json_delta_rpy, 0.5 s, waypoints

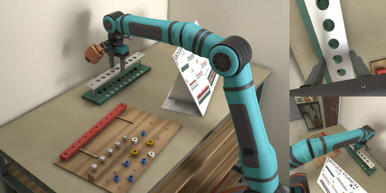R 841 -7 111, 0 0 -100, -100 -8 0, 52. Base. Camera -143 1001 878, 53 -65 -55, -78 -63 0

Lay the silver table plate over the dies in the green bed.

{"arm": {"position": {"x": 27.1, "y": -32.9, "z": -16.8}, "rotation": {"roll": -0.3, "pitch": -0.1, "yaw": -0.2}, "grip": 0.38}, "base": {"forward": 0.0, "left": -0.1, "turn_left": 0.0}}
